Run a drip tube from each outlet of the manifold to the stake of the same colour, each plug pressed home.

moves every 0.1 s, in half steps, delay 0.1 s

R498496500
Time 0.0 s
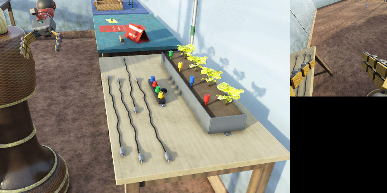C530 R397598510512553416402520499132e365460568

B500497500
R496498501 B501488500
B502476500
B503465499
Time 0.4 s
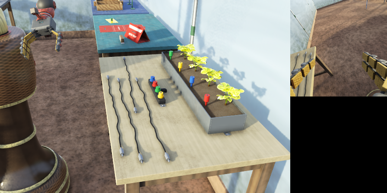C530 R398597508512553416402520499132e367460566

B504456499
B505449499
B506445499
B505443499
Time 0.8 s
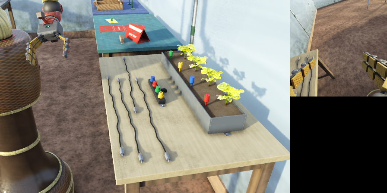C530 R411598491511553416402520499132e378460551

B505444500
B505447500
R496496501 B504453499
B503462499
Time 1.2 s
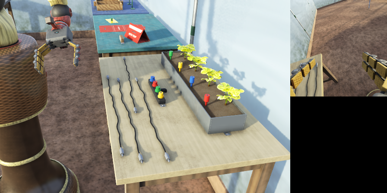C530 R428598470511553416402520500132e396460529

B502473500
B501484500
hold
hold
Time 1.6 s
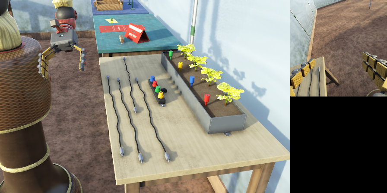C530 R432598464511553416402520500132e401460523

hold
hold
hold
R506498513504496499460
